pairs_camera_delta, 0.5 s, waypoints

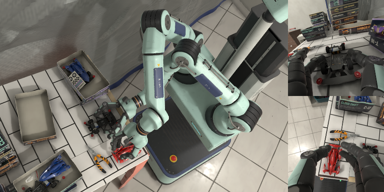R -102 238 1508, -53 57 63, -60 -77 20, 27, tips 0 -26 182, 15 23 181, -15 23 181. L -199 122 1646, -85 49 -18, -51 -73 45, 94, tips 0 47 178, 15 -93 177, -15 -46 178. Camera 1547, 17 -45 -87

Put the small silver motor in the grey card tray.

R: position x=-28 y=-45 z=+10 rotation rx=+0.7 ry=+7.2 rz=+1.8 grip=+20 thumb thumb_x=+0 thumb_y=-9 thumb_z=-24 index index_x=+0 index_y=+9 index_z=-21 middle middle_x=+0 middle_y=+9 middle_z=-21 | L: position x=+0 y=+2 z=+3 rotation rx=+0.0 ry=+0.5 rz=-0.3 grip=-15 thumb thumb_x=+0 thumb_y=-10 thumb_z=-1 index index_x=+0 index_y=+0 index_z=+0 middle middle_x=+0 middle_y=+19 middle_z=-3
